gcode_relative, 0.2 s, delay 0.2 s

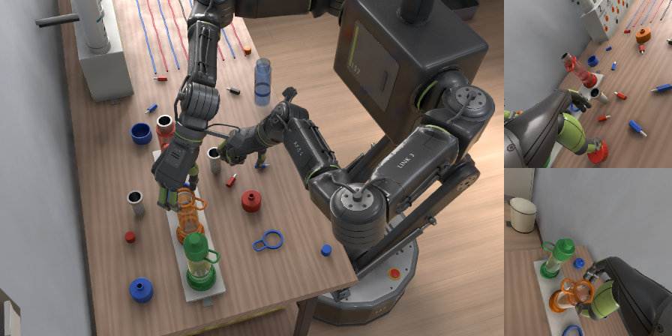R 575 43 187, -1 0 -100, 87 49 -1, 44, tips 15 16 125, 24 75 125, 6 75 125, -10 41 60, -21 40 55. L 392 -42 112, 0 0 -100, -77 64 0, 61, tips 15 -9 124, 24 -85 125, 6 -85 126, -10 -40 66, -21 -39 60. Base. Camera 700 644 1120, -25 -53 -81, -90 43 0

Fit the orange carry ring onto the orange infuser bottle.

T1 G91 G1 X-0.2 Y-0.7 Z-3.2 A0.0 B0.0 C0.0 S29.9
T2 G91 G1 X0.0 Y0.0 Z0.0 A0.0 B0.0 C0.0 S61.5
